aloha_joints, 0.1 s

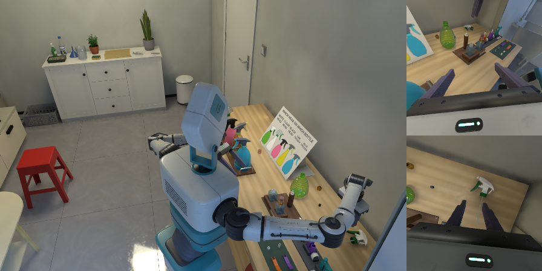R joints 93 47 -94 67 -93 80 35, 615 -377 143, 20 -3 -98, -24 -97 -2, 50. L joints 16 67 -22 113 -64 57 -41, 426 176 149, 20 -84 -51, -87 -39 29, 124. Torso joints 380. Base. Camera -428 -734 1239, 46 68 -57, 82 -57 -2
[0.278, 1.163, -0.382, 1.965, -1.112, 0.993, -0.712, 0.97, 1.631, 0.822, -1.636, 1.174, -1.620, 1.388, 0.604, 0.39, 0.380, 0.000, 0.000, 0.000]

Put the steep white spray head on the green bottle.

[0.519, 1.034, -0.527, 1.975, -1.339, 1.010, -0.494, 0.97, 1.577, 0.750, -1.640, 0.953, -1.617, 1.354, 0.515, 0.39, 0.380, 0.000, 0.000, 0.000]
